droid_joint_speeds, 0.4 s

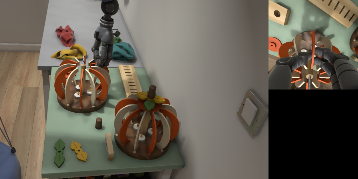R joints 116 14 -128 103 -63 24 -122, 713 -51 182, -13 -12 -98, 43 -90 5, 2, tips 0 -13 176, 15 12 178, -15 11 178. Torso joints 690. Base. Camera 580 -1170 830, 23 79 -57, 97 -19 13

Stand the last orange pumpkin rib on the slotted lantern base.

[0.00, 0.00, 0.00, 0.00, 0.00, 0.00, 0.00, 0.94, 0.000, -0.010, 0.001, 0.000, 0.010, 0.001, 0.000, 0.013, 0.001, 0.000, 0.000, 0.000, 0.000]
